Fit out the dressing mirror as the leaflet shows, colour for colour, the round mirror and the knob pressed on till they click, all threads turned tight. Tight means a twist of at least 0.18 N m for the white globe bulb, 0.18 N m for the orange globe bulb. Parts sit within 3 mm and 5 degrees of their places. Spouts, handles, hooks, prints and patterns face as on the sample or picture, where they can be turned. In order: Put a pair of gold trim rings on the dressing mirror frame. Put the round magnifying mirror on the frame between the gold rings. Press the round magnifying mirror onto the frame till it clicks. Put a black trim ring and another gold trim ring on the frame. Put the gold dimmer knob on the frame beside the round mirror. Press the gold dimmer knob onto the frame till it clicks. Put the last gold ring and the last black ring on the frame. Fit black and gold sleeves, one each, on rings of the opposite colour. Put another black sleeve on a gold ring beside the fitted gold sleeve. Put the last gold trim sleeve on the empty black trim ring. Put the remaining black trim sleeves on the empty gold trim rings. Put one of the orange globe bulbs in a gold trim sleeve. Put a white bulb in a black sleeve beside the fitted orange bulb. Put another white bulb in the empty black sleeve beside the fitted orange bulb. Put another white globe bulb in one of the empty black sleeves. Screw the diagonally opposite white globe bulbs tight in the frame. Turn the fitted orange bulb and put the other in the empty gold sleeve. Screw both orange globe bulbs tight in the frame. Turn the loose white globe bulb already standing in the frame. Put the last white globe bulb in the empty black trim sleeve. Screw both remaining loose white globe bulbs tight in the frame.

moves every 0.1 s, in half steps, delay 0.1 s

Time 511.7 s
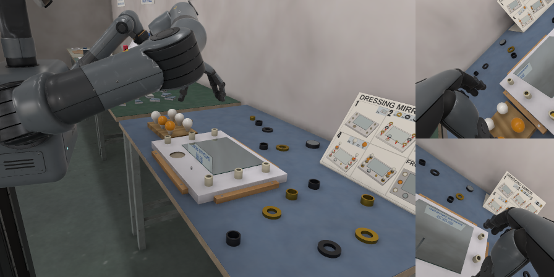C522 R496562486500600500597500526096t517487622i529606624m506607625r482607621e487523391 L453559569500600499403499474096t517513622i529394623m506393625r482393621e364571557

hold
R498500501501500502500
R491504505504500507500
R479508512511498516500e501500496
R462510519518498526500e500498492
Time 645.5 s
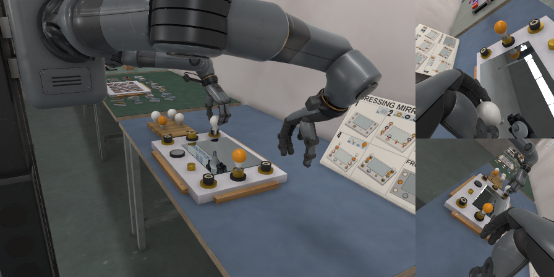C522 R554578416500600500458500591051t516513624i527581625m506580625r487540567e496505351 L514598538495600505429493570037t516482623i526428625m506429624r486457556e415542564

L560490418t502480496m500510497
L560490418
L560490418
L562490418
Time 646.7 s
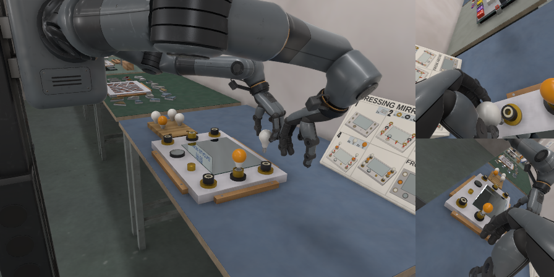C522 R554578416500600500458500591051t516513624i527581625m506580625r487540567e496505351 L552594487494600505429492570036t516482623i526428625m506429624r486457556e455541532

hold
hold
L498500501
L499502498
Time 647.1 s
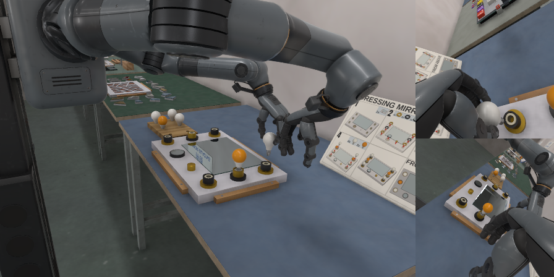C522 R553578416500600500458500591051t516513624i527581625m506580625r487540567e496505351 L553595486495600505429493570036t516482623i526428625m506429624r486457556e456541532

L496508493499500498500
L490512486
L490516486
L492516488499500498500
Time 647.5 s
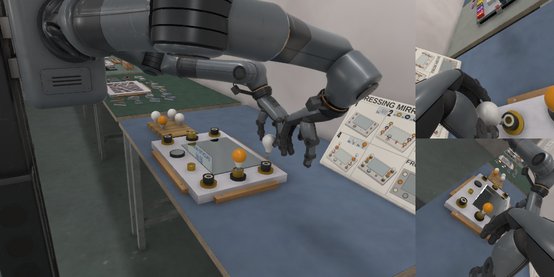C522 R554578416499600500458500591051t516513624i527581625m506580625r487540567e496505351 L552597484496600505428493570036t516482623i526428625m506429624r486457556e454543532

L494516493
L498514499
L500514500
L500516500
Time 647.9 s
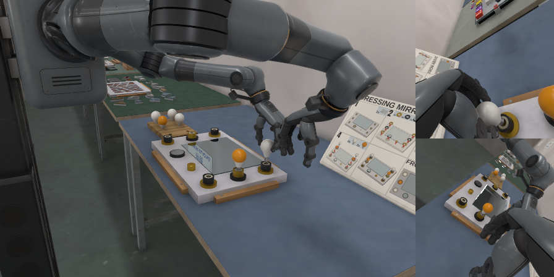C522 R554578416499600500458500591051t516513624i527581625m506580625r487540567e496505351 L551600483496600505428494570036t516482623i526428625m506429624r486457556e454544531

L500516500
L500514500500502500500
L499508502500518500500
L500506500500536500500
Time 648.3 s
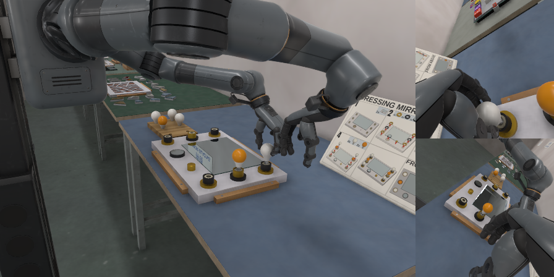C522 R553578416500600500458500591051t516513624i527581625m506580625r487540567e496505351 L551603483497600505430494571036t517482623i526429625m506429624r486457556e454545530

L501506502502554501500
L501506502502566501500
L501506502502562499500
L501506504500546500500
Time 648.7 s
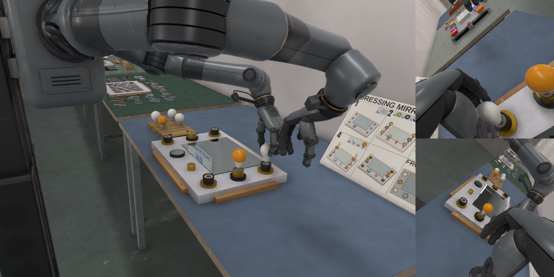C522 R553578416500600500458500591051t516513624i527581625m506580625r487540567e496505351 L551603483499600506465494594036t517482623i526429625m506430624r486457556e462538521

L501506504501526502500
hold
hold
hold
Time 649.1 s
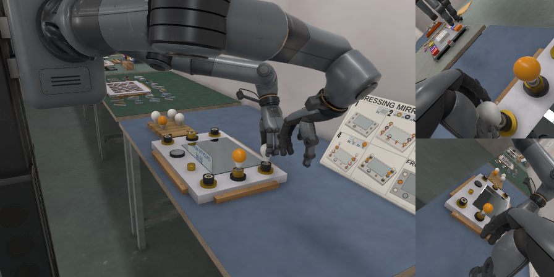C522 R553578415500600500458500591051t516513624i527581625m506580625r487540567e496505351 L551603483499600506481494598036t518482623i526429625m506430624r486457556e464535515

Lt501490498i500505499m500505498
L501504504t500501500i500501500m500501500
Li500499500m500499500
Lt500501500i500498500m500498500
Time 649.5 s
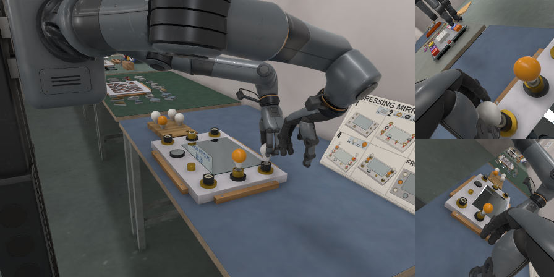C522 R553578416500600500458500591051t516513624i527581625m506580625r487540567e496505351 L551603483499600506481494598039t518484624i526428625m506429624r486457556e464535515

Lt500501500i500498500m500498500
L501500502t500502500i500498500m500497500
L500496500t499507500i501491500m500489500r500502504
L500490500t499512500i502484500m500484500r500503506
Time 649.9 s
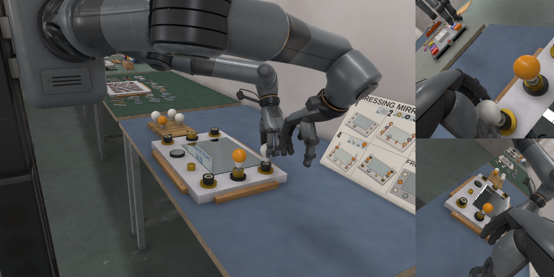C522 R554578416499600500458500591051t516513624i527581625m506580625r487540567e496505351 L551603483499600506481494598047t518487624i526423625m506423624r486457557e464535516

L498476501t499509500i501488500m500488500r500502507
L495458504t500504500i500495500r500501506
L482446526m500499500r500500504
L467446551
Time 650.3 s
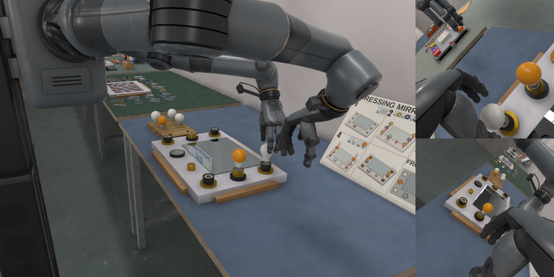C522 R554578415499600500458500591051t516513624i527581625m506580625r487540567e496505351 L549595485499600506481494598067t517495624i527411625m506411624r487460565e462535524

L450466573r500500501e450508595
L439486586500498500500r500500501
L437500591
L438506588499498502500
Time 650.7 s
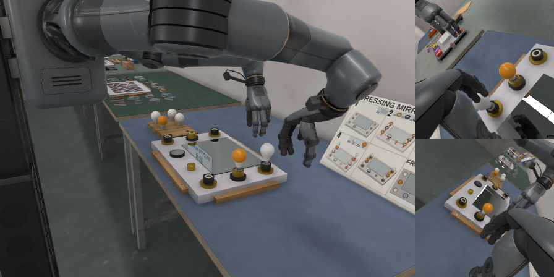C522 R553578416499600500458500591051t516513624i527581625m506580625r487540567e496505351 L537591503500600507480493598067t517495624i527411625m506411624r487460567e449538544

L440508588
L438508590
L438508590e436496552
L438508590501498502500
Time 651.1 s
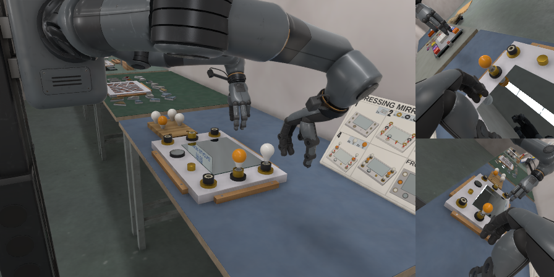C522 R554578416499600500458500591051t516513624i527581625m506580625r487540567e496505351 L524592522500600506479494598067t517495624i527411625m506411624r487460567e435539556

L438508590
L440508588
L440508590501498502500
L440508590
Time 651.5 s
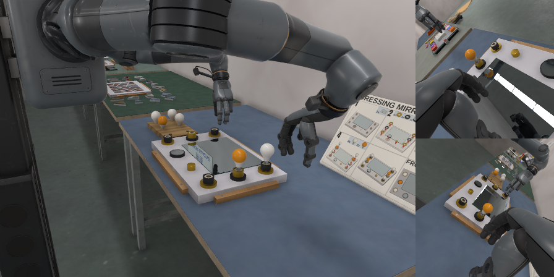C522 R554578416499600500458500591051t516513624i527581625m506580625r487540567e496505351 L511594542499600506478494597067t517495624i527411625m506411624r487460567e421538564

L440508588
L438508590
L438506590501498502500e451480518
L438506590e457478516
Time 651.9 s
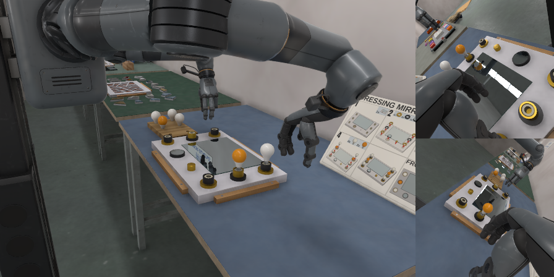C522 R553578416499600500458500591051t516513624i527581625m506580625r487540567e496505351 L497595562499600506477494597067t517495624i527411625m506411624r487460567e410535569

L440508590501498502500e466482512
L440508590
L440508588
L440508588502498501500
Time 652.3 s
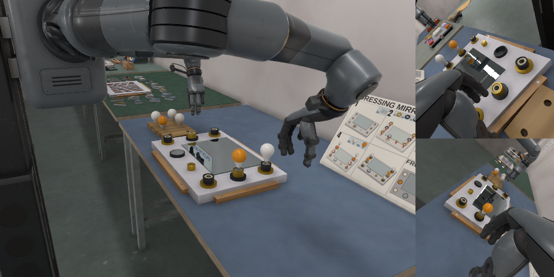C522 R553578416500600500458500591051t516513624i527581625m506580625r487540567e496505351 L484597582499600506476494597067t517495624i527411625m506411624r487460567e403532571

L442510587
L446512580
L459516562
L472520541
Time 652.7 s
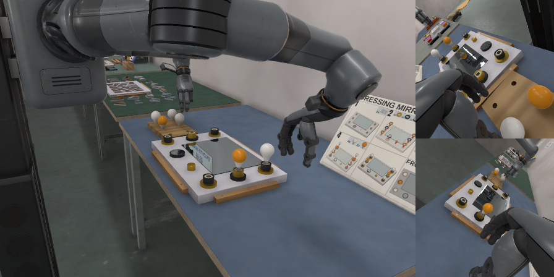C522 R553578416500600500458500591051t516513624i527581625m506580625r487540567e496505351 L473600599499600506475493597067t517495624i527411625m506411624r487460567e401531571

L487512520
L495504505
hold
L499500498500498500500
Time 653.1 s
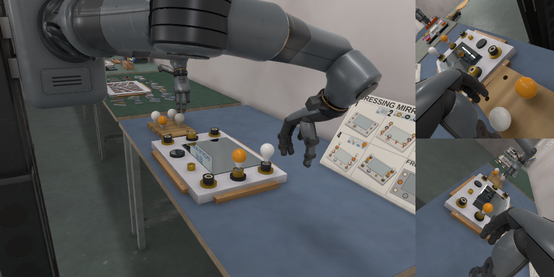C522 R554578416499600500458500591051t516513624i527581625m506580625r487540567e496505351 L471602601498600507475493597067t517495624i527411625m506411624r487460567e402532571

hold
hold
L501518498t500497500i500502500m500503500
L501538496t500495500i500504500m500505500
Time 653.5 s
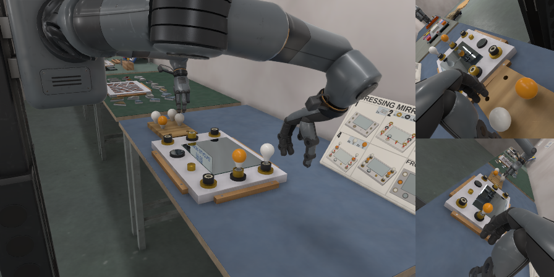C522 R553578416500600500458500591051t516513624i527581625m506580625r487540567e496505351 L471603601498600507474493596066t517494624i527412625m506412624r487460567e402533570

L498546494t500495500m500505500
L499544496t500495500i500504500m500505500
L499536498t500496500i500504500m500505500
L500524500t500496500i500504500m500505500
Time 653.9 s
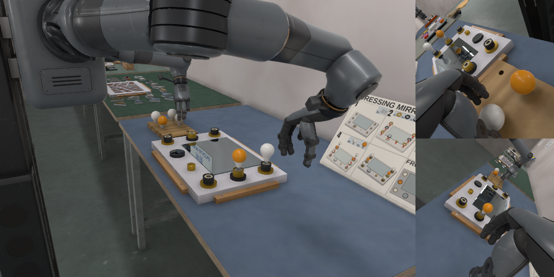C522 R554578416500600500458500591051t516513624i527581625m506580625r487540567e496505351 L471612600498600506474493596054t517488624i527417625m506419624r487460567e404537569

L500510500t500496500i500504500m500505500
Lt500496500i500505500m500505500
Lt500496500i500505500m500505500
L500500500t500496500i499505500m500505500
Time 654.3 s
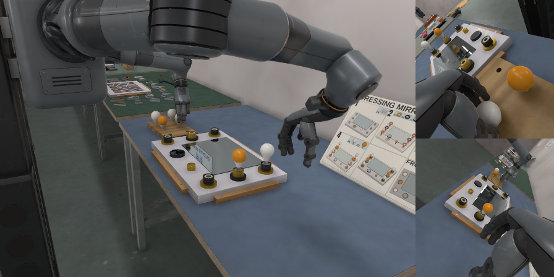C522 R554578416500600500458500591051t516513624i527581625m506580625r487540567e496505351 L471614600498600507474493596043t517484624i526423625m506425624r487460567e405537568

Lt500496500i499506500m500505500
Lt500501500i499506500m500500501
Lt500499500i500501500m500501500
L500496500t500491499i500503499m500504499r500500499
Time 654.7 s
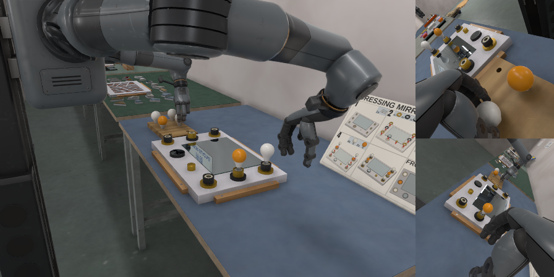C522 R554578416499600500458500591051t516513624i527581625m506580625r487540567e496505351 L471614600498600507474493596040t517484624i526427625m506427625r487460567e405537568

L500484500t501484497i500505498m500507497r500500497e493486506
L499468498t501487498m500505498
L502444493t501486498i500507499m500506498r500500497
L505430480r500500497
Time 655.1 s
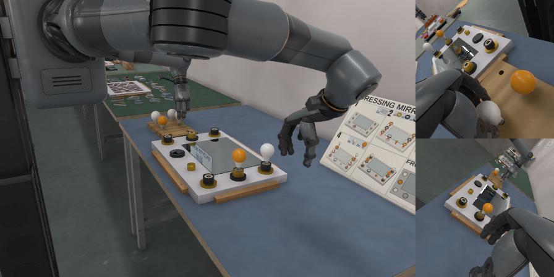C522 R554578416499600500458500591051t516513624i527581625m506580625r487540567e496505351 L471607600498600507474493596037t517481623i526427624m506428624r487460564e402534570

L511438451m500507498r500500497
L519456420t501486497r500500497
L524474404500502500500t502484497i499508499r500500497
L527488399t502483497m500508498e482492501
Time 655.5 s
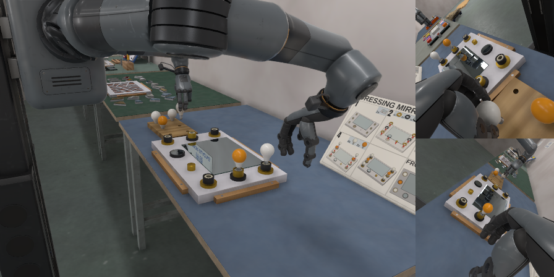C522 R553578416499600500458500591051t516513624i527581625m506580625r487540567e496505351 L475596585498600508475492596037t517481623i526427625m506428624r487460560e394530572

L527494399t502482496i499509498r500499498e492496500
L527496399498500499500t502481496i499510498m500509497e498504499
L525496399r500499499e501510498
L525496397r500499499e510512497
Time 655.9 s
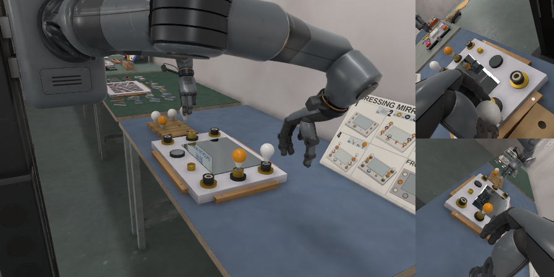C522 R554578416499600500458500591051t516513624i527581625m506580625r487540567e496505351 L481595562498600507475492597037t517481623i526427625m506428624r487459558e393530571

L525496399498502501500e518514497
L527496399
L527496399
L525496399
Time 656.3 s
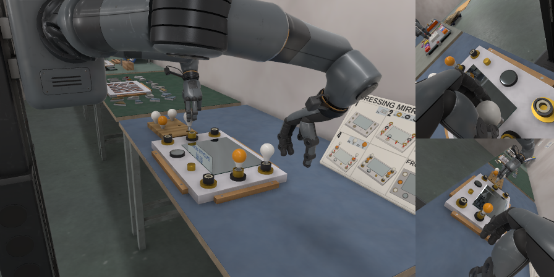C522 R554578416499600500458500591051t516513624i527581625m506580625r487540567e496505351 L487595540497600507476492597037t517481623i526427625m506428624r487458557e398534570

L525494399
L525494399498502499500
L525496399
L527496399
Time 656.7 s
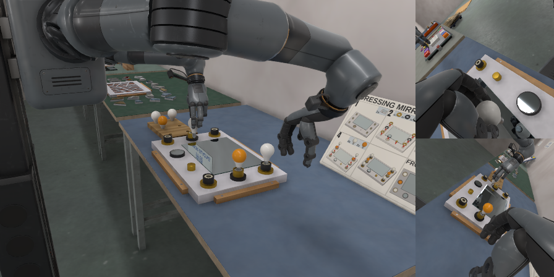C522 R553578416500600500458500591051t516513624i527581625m506580625r487540567e496505351 L492594518498600507477493597037t517481623i526427625m506428624r487458557e407540567

L527496399499500498500
L526496401
L525494399e560518470
L525494399
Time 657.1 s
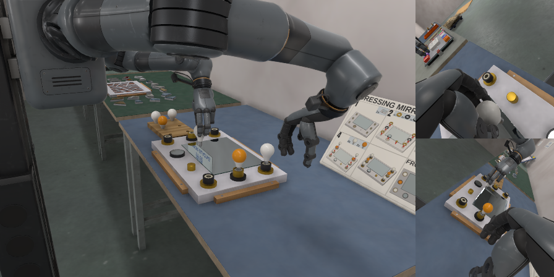C522 R553578416500600500458500591051t516513624i527581625m506580625r487540567e496505351 L498593495498600507477493597037t517481623i526427625m506428624r487458557e420545561

L526496401
L525498399498502499500
L524498404
L522500410
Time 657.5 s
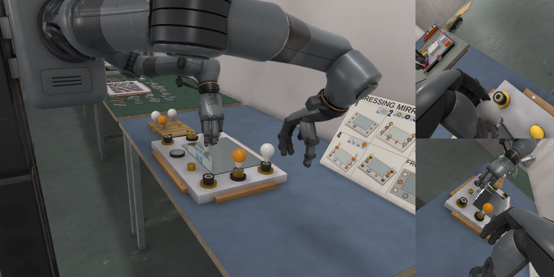C522 R554578416500600500458500591051t516513624i527581625m506580625r487540567e496505351 L504593473498600507478493597037t517481623i526427625m506428624r487458557e433549551

L518506430
L512512453
L506508477
L500502494
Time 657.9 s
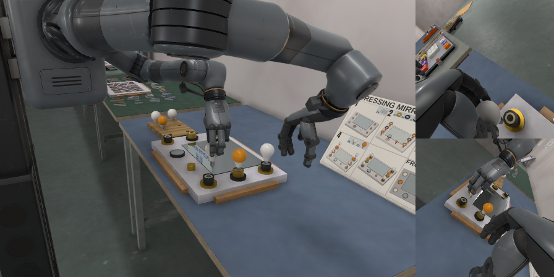C522 R554578416499600500458500591051t516513624i527581625m506580625r487540567e496505351 L507595462498600507478493597037t517481623i526427625m506428624r487458557e440551544

hold
hold
hold
hold
L493508498
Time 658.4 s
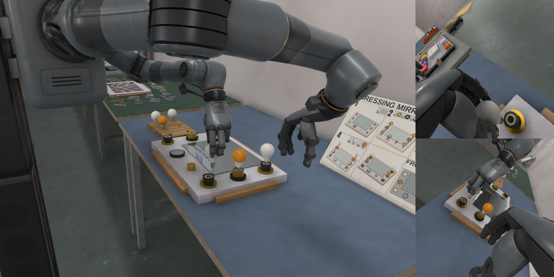C522 R554578416499600500458500591051t516513624i527581625m506580625r487540567e496505351 L507595462499600507477493597037t517481623i526427625m506428624r487458557e440551544

L486518496
L484520494
L488518495
L493518496
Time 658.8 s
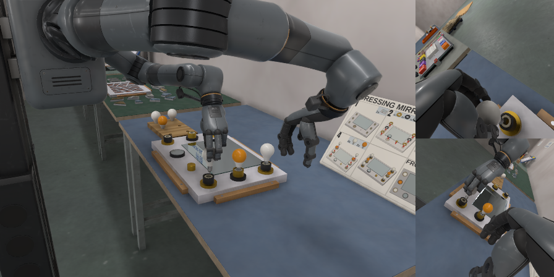C522 R553578416499600500458500591051t516513624i527581625m506580625r487540567e496505351 L504599461499600507477493597037t517481623i526427625m506428624r487458557e438553544

L498516499
L500514500
L500514500
L500514500
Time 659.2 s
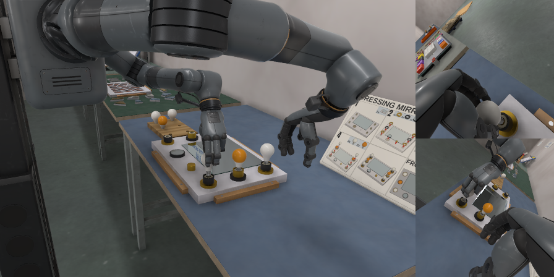C522 R554578416499600500458500591051t516513624i527581625m506580625r487540567e496505351 L504602461499600507477493597037t517481623i526427625m506428624r487458557e437554543

L500514500498504501500
L500510500500524500500
L498506501501546502500
L498506501502570501500
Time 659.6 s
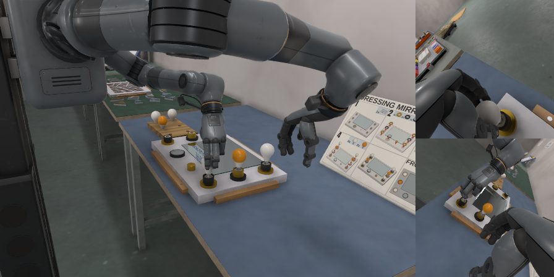C522 R553578416500600500458500591051t516513624i527581625m506580625r487540567e496505351 L504604461499600506495494600037t517481623i526427625m506428624r487458557e440552542

L498506501502586499500
L499506502500580500500
L499506502500560500500
L499506502500534500500
